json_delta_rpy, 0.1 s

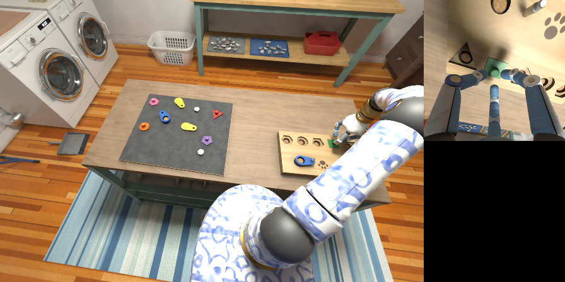R 510 -363 84, 1 1 -100, 16 99 1, 27, tips 0 -22 146, 19 11 147, -19 11 146. Base. Camera 8 159 777, 52 6 -85, 12 -99 0

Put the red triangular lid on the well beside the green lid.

{"arm": {"position": {"x": 0.6, "y": 3.6, "z": 2.2}, "thumb": {"thumb_x": 0.0, "thumb_y": -0.9, "thumb_z": 0.0}, "middle": {"middle_x": -1.1, "middle_y": 1.1, "middle_z": -0.1}}}
